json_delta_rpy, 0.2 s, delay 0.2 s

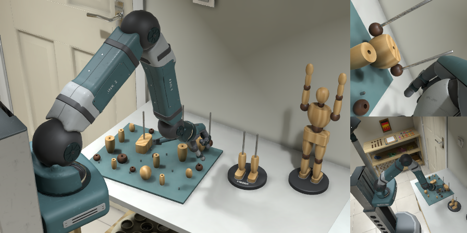R 604 105 89, 35 -21 -91, 82 53 19, 25, tips 15 19 125, 16 74 126, 6 43 73. Camera -395 -1052 1194, 51 67 -54, 80 -60 0

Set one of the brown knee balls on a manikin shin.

{"arm": {"position": {"x": -31.3, "y": 32.2, "z": 1.9}, "rotation": {"roll": 7.2, "pitch": 2.4, "yaw": -2.3}}}
